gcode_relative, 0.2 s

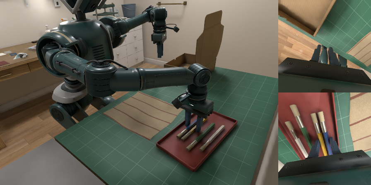R 578 -200 16, 0 0 -100, -89 45 0, 33. L 351 202 151, 1 0 -100, 0 -100 0, 26. Base. Camera 596 -752 468, -33 81 -49, 94 34 -6

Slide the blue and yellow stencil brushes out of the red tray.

T1 G91 G1 X-0.6 Y0.2 Z0.0 A-0.1 B0.1 C-0.1 S33.1
